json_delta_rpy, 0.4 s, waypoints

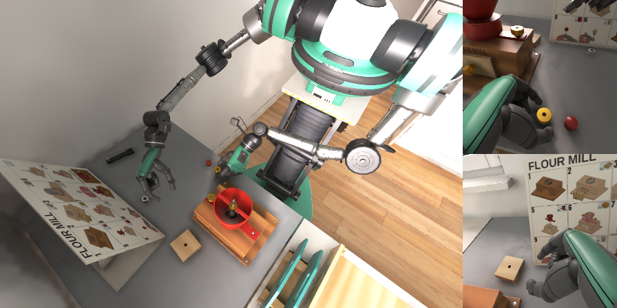R 600 -223 142, 12 70 -70, 99 -17 0, 23, tips 15 20 124, 15 73 125, 6 43 74, -10 40 66, -21 39 60. L 377 -189 20, 27 -55 -79, -89 -45 0, 26, tips 15 -18 124, 15 -75 125, 6 -43 74, -10 -40 66, -22 -39 59. Base. Camera 733 87 775, -48 -30 -82, -59 81 5

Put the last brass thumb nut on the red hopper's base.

{"right": {"position": {"x": 0.0, "y": 0.3, "z": 0.1}, "thumb": {"thumb_x": 0.0, "thumb_y": -0.6, "thumb_z": 0.1}, "index": {"index_x": -0.5, "index_y": 0.6, "index_z": 0.0}, "middle": {"middle_x": 0.0, "middle_y": 0.1, "middle_z": 0.2}, "ring": {"ring_x": 0.0, "ring_y": 0.0, "ring_z": 0.2}, "little": {"little_x": 0.2, "little_y": 0.0, "little_z": 0.0}}, "left": {"position": {"x": 0.8, "y": -1.2, "z": -4.3}, "grip": 0.22, "thumb": {"thumb_x": 0.0, "thumb_y": -5.0, "thumb_z": 0.0}, "index": {"index_x": 0.0, "index_y": 4.0, "index_z": 0.0}, "middle": {"middle_x": 0.0, "middle_y": 0.1, "middle_z": 0.0}, "ring": {"ring_x": -0.1, "ring_y": 0.6, "ring_z": -0.6}, "little": {"little_x": 0.2, "little_y": 0.0, "little_z": -0.1}}, "base": {"forward": -0.1, "left": -0.1, "turn_left": 0.0}}
